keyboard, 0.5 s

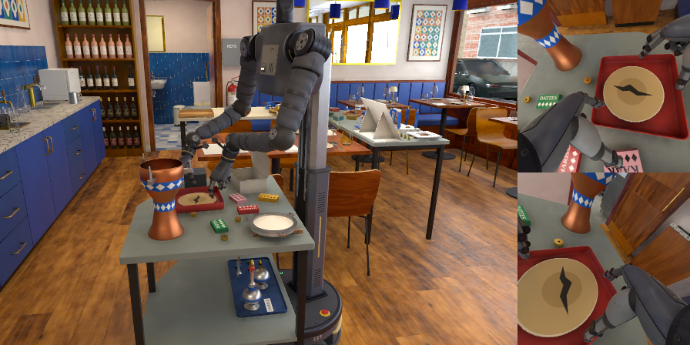R -339 599 1718, 12 99 -10, -62 0 -78, 96, tips 15 -12 123, 24 105 125, 6 106 126, -10 40 66, -21 39 59. L -166 579 1639, 8 90 43, 64 -38 67, 96, tips 15 12 123, 23 -101 126, 6 -106 125, -10 -40 66, -22 -39 60. Base. Camera 666, 0 30 95, 100 0 0

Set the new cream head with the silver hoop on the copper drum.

R> d19 r6 s22 i4 e8 l3 x11 thumb 0 15 4 index 0 -7 2 middle 0 -9 1 ring 0 1 0 L> d23 r13 s36 i1 q8 l3 x17 thumb 0 -21 4 index 0 9 3 middle 0 11 1 ring 0 0 -2 little -1 0 -2
